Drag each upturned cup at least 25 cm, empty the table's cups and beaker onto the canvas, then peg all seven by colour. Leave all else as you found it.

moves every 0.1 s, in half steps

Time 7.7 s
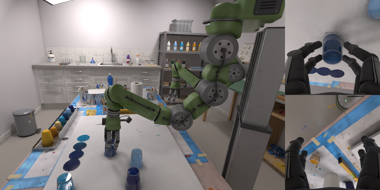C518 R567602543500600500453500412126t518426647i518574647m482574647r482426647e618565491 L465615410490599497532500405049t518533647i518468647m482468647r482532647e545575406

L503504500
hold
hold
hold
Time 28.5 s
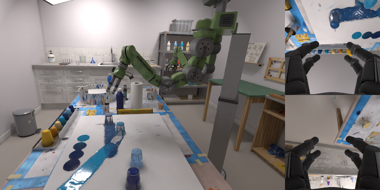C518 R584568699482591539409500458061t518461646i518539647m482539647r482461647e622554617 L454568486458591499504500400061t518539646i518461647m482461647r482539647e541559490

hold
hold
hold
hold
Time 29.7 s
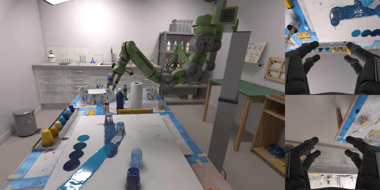C518 R584561699482591539409500459061t518461646i518539647m482539647r482461647e622547617 L454561487458591498504500400061t518539646i518461647m482461647r482539647e540552490

R501466499e500464500 L501468499e500464500
R501484499 L501486499
hold
hold
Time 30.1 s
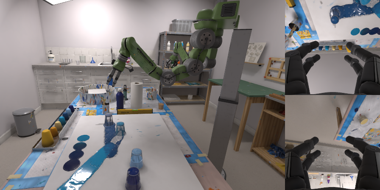C518 R584557699482591538409500459061t518461646i518539647m482539647r482461647e622543617 L454557486458591498504500400061t518539646i518461647m482461647r482539647e541547490

hold
hold
L510504485500494500500
L519512468500488500500
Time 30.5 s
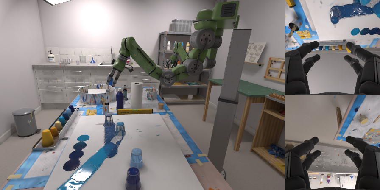C518 R584556699482591539409500459061t518461646i518539647m482539647r482461647e622543617 L454557486458591498506500400061t518539646i518461647m482461647r482539647e541548490

L531528443500480500500
L543540420500470500500
L550548405500464500500
L552548401500462500500
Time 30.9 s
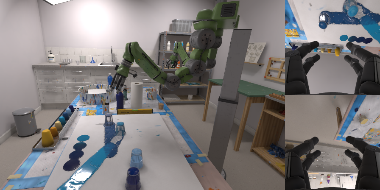C518 R584556699482591539409500459061t518461646i518539647m482539647r482461647e622543617 L462564471459591490525501403061t518539646i518461647m482461647r482539647e549554486

L552552401501462499500
L550550402500462497500
L552552401499462499500
L552550401499462499500
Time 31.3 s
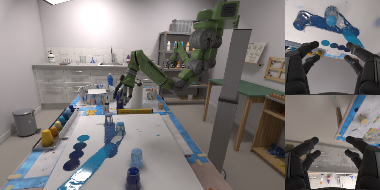C518 R584556699482591539409500459061t518461646i518539647m482539647r482461647e622543617 L472575450464591480549501413061t518539646i518461647m482461647r482539647e557560482

L553552402499462499500
L552550401499460499500
L553550399500460500500
L552548401500462500500
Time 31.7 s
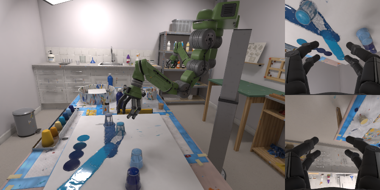C518 R584556699482591539409500459061t518461646i518539647m482539647r482461647e622543617 L483586429471591471572501430061t518539646i518461647m482461647r482539647e563563479

L552550401499462499500
L552550401499462499500
L549550404499462499500
L545544411497466500500
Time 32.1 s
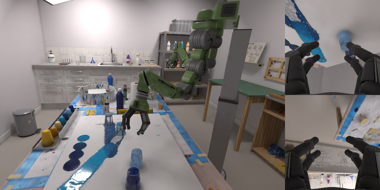C518 R584556699482591539409500459061t518461646i518539647m482539647r482461647e622543617 L493597409480592465588500452061t518539646i518461647m482461647r482539647e564564474

L534534431497474500500
L525520457500484500500
L512508480500492500500
hold
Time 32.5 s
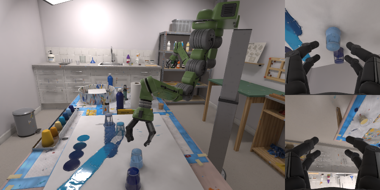C518 R584556699482591539409500459061t518461646i518539647m482539647r482461647e622543617 L499602398485592463593500464061t518539646i518461647m482461647r482539647e564564471

hold
hold
hold
L501498499
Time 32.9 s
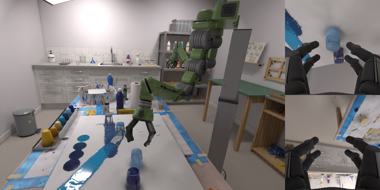C518 R584556699482591539409500459061t518461646i518539647m482539647r482461647e622543617 L499602399485591462593500464061t518539646i518461647m482461647r482539647e564564471

L502502496t500495500i500505500m500505500r500495500
L500510494
L499522490m500505500
L498536483t500496500i500506499m500506499r500494499
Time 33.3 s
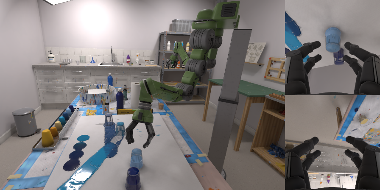C518 R584556699482591539409500459061t518461646i518539647m482539647r482461647e622543617 L498604397486591462593500464053t518534646i518465647m482465647r482535647e564564470

L496546479t500499500i500501500m500501500r500499500
L496550476
L496542479
L498530486
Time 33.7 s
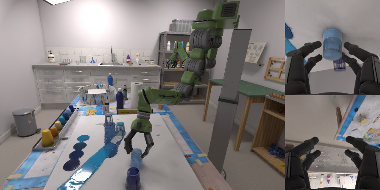C518 R584556699482591539409500459061t518461646i518539647m482539647r482461647e622543617 L497614393486592462593500464050t518533646i518467647m482467647r482533647e563564468

L500516494
L500504497
hold
hold
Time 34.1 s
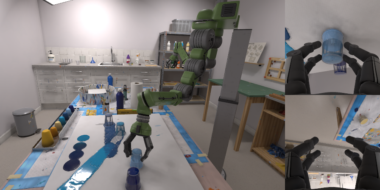C518 R584556699482591539409500459061t518461646i518539647m482539647r482461647e622543617 L497616392486591462593500464050t518533646i518467647m482467647r482533647e562564468

L503498500
hold
hold
L503498500
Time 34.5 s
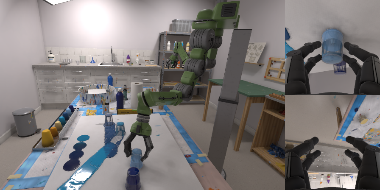C518 R584556699482591539409500459061t518461646i518539647m482539647r482461647e622543617 L497616392485591462593500464050t518533646i518467647m482467647r482533647e563564468

hold
hold
hold
Lt500495500i500505500m500505500r500495500
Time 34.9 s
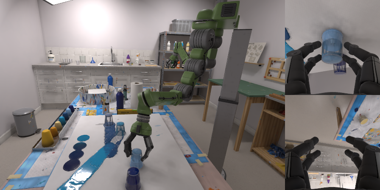C518 R584556699482591539409500459061t518461646i518539647m482539647r482461647e622543617 L497616392485591462593500464050t518533646i518467647m482467647r482533647e563564468

hold
Lt500495500i500505500m500505500r500495500
Lt501500500i500501500m500506500r500495500
Lm500506500r500495500
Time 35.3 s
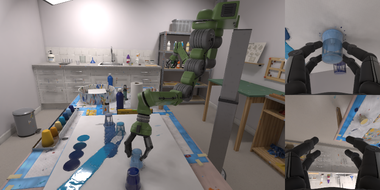C518 R584556699482591539409500459061t518461646i518539647m482539647r482461647e622543617 L497616392485591462593500464043t518529647i518470647m482471647r482529647e563564468

Lm500506500r500495500
Lm500506500r500495500
Lm500501500r500495500
Lt499497499i500505499m500505498r500495498
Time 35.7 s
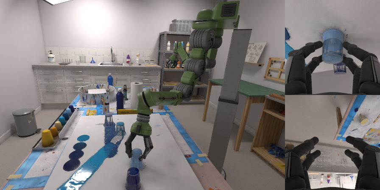C518 R584556699482591539409500459061t518461646i518539647m482539647r482461647e622543617 L497616392485591462593500464044t519530647i518470647m482477647r482524647e563564468

Lt499493499i500511498m500510497r500491497
Lt500491498i500513497m500513496r500489496
hold
L498498504t500494499i500509498m500508498r500492498
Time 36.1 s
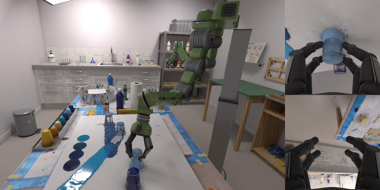C518 R584556699482591539409500459061t518461646i518539647m482539647r482461647e622543617 L497616392485591462593500464040t519528646i518472646m482479646r482522646e563564468

L490498512500502500500
L477500525500506497500
L462500536500512497500i500508498
L451498547500516497500
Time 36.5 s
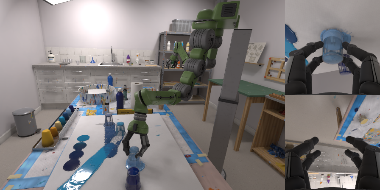C518 R584556699482591539409500459061t518461646i518539647m482539647r482461647e622543617 L492616397485592463592499460041t519529647i518472646m482479646r482522646e561564469

L444498554500516500500
L441498557500516500500
L441500559500518500500
L441498559500518500500
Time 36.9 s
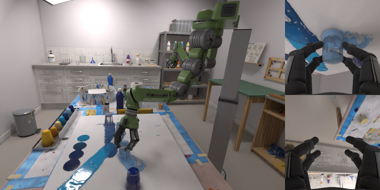C518 R584556699482591539409500459061t518461646i518539647m482539647r482461647e622543617 L480616408482592464586497449041t519529647i518472646m482479646r482522646e556563472

L439498558501518501500
L439498558501518501500
L439498558501518501500
L439498558500516500500
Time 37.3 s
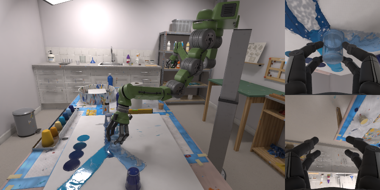C518 R584556699482591539409500459061t518461646i518539647m482539647r482461647e622543617 L467616420477592467579498439041t519529647i518472646m482479646r482522646e551561474

L439498558500516500500
L439498558501516501500
L439498558501516501500
L439498558503516500500
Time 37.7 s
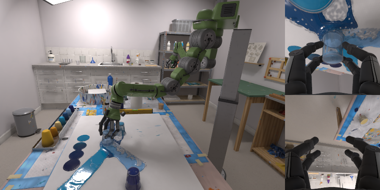C518 R584556699482591539409500459061t518461646i518539647m482539647r482461647e622543617 L454616432474592470572498431041t519529647i518472646m482479646r482522646e543557476

L439496558500516500500
L441496557501514501500
L442498555501514501500
L452498546501512501500
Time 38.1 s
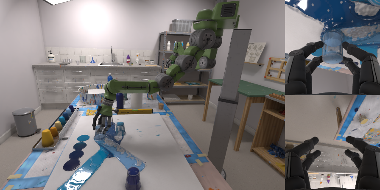C518 R584556699482591539409500459061t518461646i518539647m482539647r482461647e622543617 L441616444471592473564498423040t519529647i518472646m482479646r482522646e534551479

L468496533500510500500t500492498i500511497m500509497r500490497
L484498518t500493498i500508498m500507498r500492498
R504498499
Lt500494498
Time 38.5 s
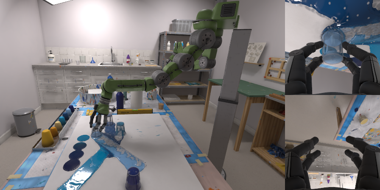C518 R584556699482591539409500459061t518461646i518539647m482539647r482461647e622543617 L436616449471592475561497421040t519528646i518472646m482479646r482522646e529548480

hold
L503496500
hold
hold
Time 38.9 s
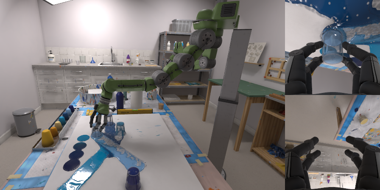C518 R584556699482591539409500459061t518461646i518539647m482539647r482461647e622543617 L436616449470592475561498421040t519528646i518472646m482479646r482522646e530548480

hold
hold
hold
hold
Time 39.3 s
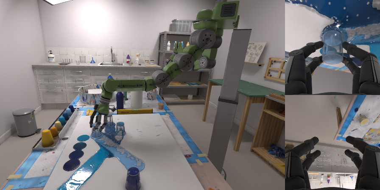C518 R584556699482591539409500459061t518461646i518539647m482539647r482461647e622543617 L436616449470592475561498421040t519528646i518472646m482479646r482522646e530548480

hold
L501498499t500496499i500506499m500505499r500495499
Lt500499500i500501500m500501500r500499500
Lt500501500i500499500m500499500r500501500
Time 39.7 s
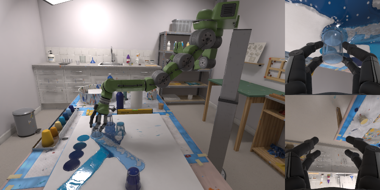C518 R584556699482591539409500459061t518461646i518539647m482539647r482461647e622543617 L436616449470592475561498421041t519529646i518471647m482478647r482523646e530548480

L503496500t500501500i500499500m500499500r500501500
L503482500t500502500i500498500m500498500r500502500
L504464499t500503500i500498500m500498500r500503500
L513448488501498501500t500507500i500493500m500490500r500510500
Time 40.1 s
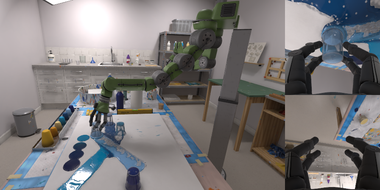C518 R584556699482591539409500459061t518461646i518539647m482539647r482461647e622543617 L436613449470592475561498421046t519531646i518469647m482476647r482525647e530548480

L525444471499492501500t500509500i500491500m500485500r500514500
L547460445497486503500t500506500i500493500
L564480422497480503500
L577494407497476503500
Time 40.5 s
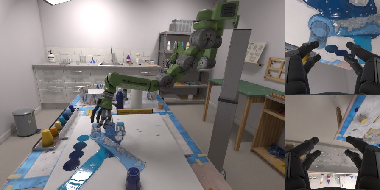C518 R584556699482591539409500459061t518461646i518539647m482539647r482461647e622543617 L444605439471591471568498426061t519539646i518461647m482462647r482538647e537553477

L577496404497476503500
L579498403496476501500
L577496404496476501500
L579498406497476503500t499500500
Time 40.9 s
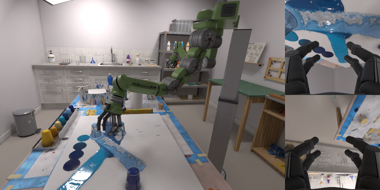C518 R584556699482591539409500459061t518461646i518539647m482539647r482461647e622543617 L460604419475590465579498439062t519539646i518461647m482461647r482538647e546557472

L577496407496476504500
L579496406494476503500
L579496406496476501500
L577496404497474503500
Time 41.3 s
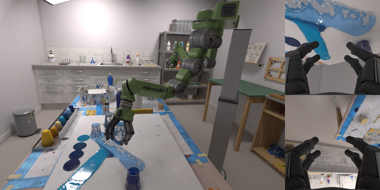C518 R584556699482591539409500459061t518461646i518539647m482539647r482461647e622543617 L476603399479589458588499453062t518539646i518461647m482461647r482538647e553559468

L576496406496474504500
L574498410494476503500
L570498417496480501500
L552496436499484501500
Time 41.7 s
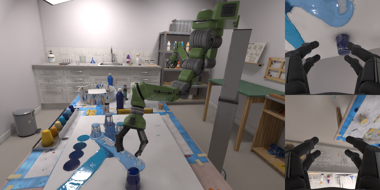C518 R584556699482591539409500459061t518461646i518539647m482539647r482461647e622543617 L491603380484587453595500468062t518539646i518461647m482461647r482539647e557559462

L533496460499488501500
L517498481
L509498495
hold
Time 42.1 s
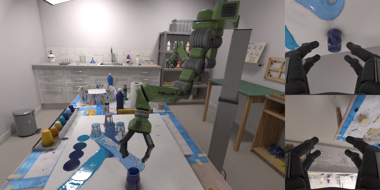C518 R584556699482591539409500459061t518461646i518539647m482539647r482461647e622543617 L496603375486587452596500473062t518539646i518461647m482461647r482539647e557558459

hold
hold
hold
L503510480t500495500i500505500m500505500r500495500
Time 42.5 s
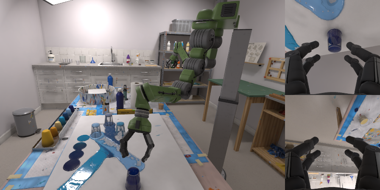C518 R584556699482591539409500459061t518461646i518539647m482539647r482461647e622543617 L496603375486587452596500473062t518539646i518461647m482461647r482539647e557558460

L505522462
L502534459i500505500
L499544467t500497500i500506499m500506499r500495499
L496546473t500499500i500501500m500501500r500499500
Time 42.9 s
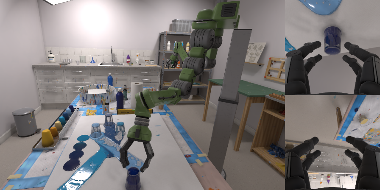C518 R584556699482591539409500459061t518461646i518539647m482539647r482461647e622543617 L496610367487587452596500473051t518534646i518467647m482467647r482533646e555556455

L496540479
L498526486
L500516492
hold
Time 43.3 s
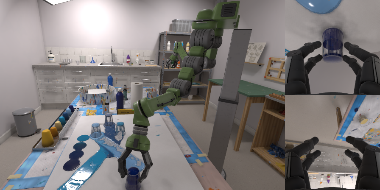C518 R584556699482591539409500459061t518461646i518539647m482539647r482461647e622543617 L494616364487587452596500473050t518533646i518467647m482467647r482533647e553554452

hold
hold
hold
Lt500498500i500503500m500503500r500497500
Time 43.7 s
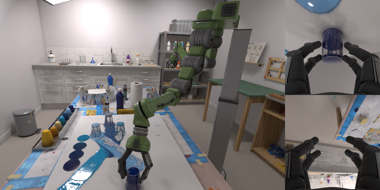C518 R584556699482591539409500459061t518461646i518539647m482539647r482461647e622543617 L495616364486587452596500473051t518533646i518467647m482467647r482533647e553554452

Lt500496500i500505500m500505500r500495500
Lt500496500i500505500m500505500
Lt500496500i500505500m500505500r500495500
Lt500501500i500500499m500505500r500495500
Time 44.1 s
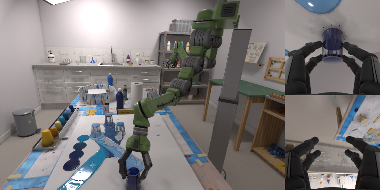C518 R584556699482591539409500459061t518461646i518539647m482539647r482461647e622543617 L495616364486587452596500473045t518531647i518469647m482472647r482528647e553554452

Lm500505500r500495500
Lm500505500r500495500
Lm500505500r500495500
L501498499i500500501m500506500r500500499
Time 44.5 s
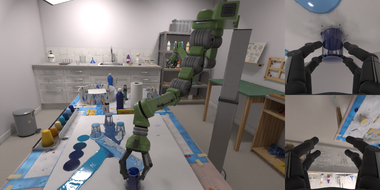C518 R584556699482591539409500459061t518461646i518539647m482539647r482461647e622543617 L495616364487587452596500473047t518532646i518469646m482476647r482524647e553554452

Lt500497500i500504500m500505499r500495499
Lt500493499i500510499m500510497r500490497
Lt500490498i500514497m500513495r500485496
L501498501m500513495
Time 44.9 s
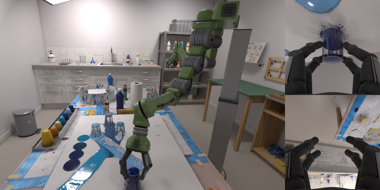C518 R584556699482591539409500459061t518461646i518539647m482539647r482461647e622543617 L494616364487587452596500473043t518530646i518471646m482479647r482523646e553553451

L496500507499502499500t500495499i500508498m500508497r500492498
L487500515499504499500
L475500529500506497500m500507498
L464498540500510497500
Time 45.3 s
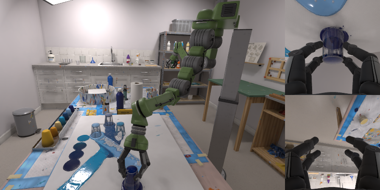C518 R584556699482591539409500459061t518461646i518539647m482539647r482461647e622543617 L492616366486587452596499471043t518530646i518471646m482479646r482522646e552554453

L454498547500512497500
L448498553500514500500
L446498554500514500500
L448498555500514500500
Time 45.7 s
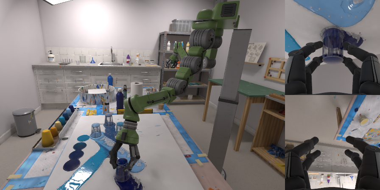C518 R584556699482591539409500459061t518461646i518539647m482539647r482461647e622543617 L481616377483587453593498462043t518530646i518471646m482479646r482522646e549554457

L446498557501514501500
L446498557501516501500
L446498554500516500500
L445498555500514500500
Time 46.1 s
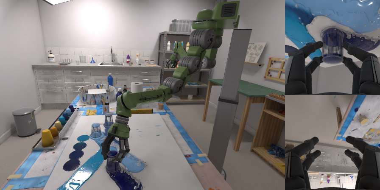C518 R584556699482591539409500459061t518461646i518539647m482539647r482461647e622543617 L469616388478587456588498453043t518530646i518471646m482479646r482522646e545554461

L446498557501514501500
L448498555501514501500
L446498554500514500500
L445498555500514500500
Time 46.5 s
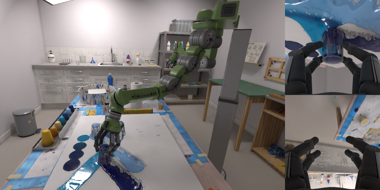C518 R584556699482591539409500459061t518461646i518539647m482539647r482461647e622543617 L457616400474587458583498444043t518530646i518471646m482479646r482522646e540552464

L446498557500514500500
L448498555501514501500
L451498553501514501500
L454498547501512501500
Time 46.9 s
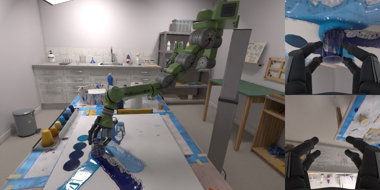C518 R584556699482591539409500459061t518461646i518539647m482539647r482461647e622543617 L446616411470587461577498436043t518530646i518471646m482479646r482522646e534548467

L465496536500510500500
L480496522500506500500
L493498510
L500498503
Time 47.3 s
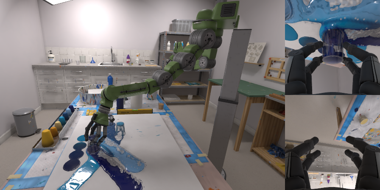C518 R584556699482591539409500459061t518461646i518539647m482539647r482461647e622543617 L440616417469587462574498433043t518530646i518471646m482479646r482522646e530545468

hold
Lt500494498m500506498
hold
hold
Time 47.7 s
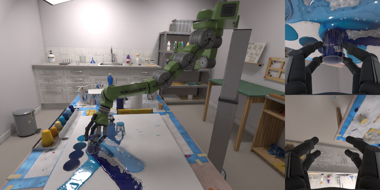C518 R584556699482591539409500459061t518461646i518539647m482539647r482461647e622543617 L440616417469587462574498433043t518530646i518471646m482479646r482522646e530545468

hold
Lt500494499i500509498m500508498r500491497
Lt500493499i500511498m500509498r500490497
Lt500492498i500512497m500511497r500488496
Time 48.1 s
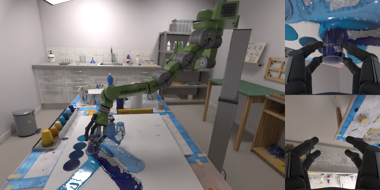C518 R584556699482591539409500459061t518461646i518539647m482539647r482461647e622543617 L440616417469587462574498433043t518530646i518471646m482479646r482522646e530545468

Lt500493498i500510497m500509497r500491497
R501500499501498499500t500496500i500504500m500504500r500496500 Lt500496499i500507498m500505498r500494498
R497500497503494494500t500492500i500508500m500508500r500491500 Lt500499500i500502500m500501500r500499500
R492498491505484487500i500508500m500508500r500492500 Lt500501500i500499500m500499500r500501500
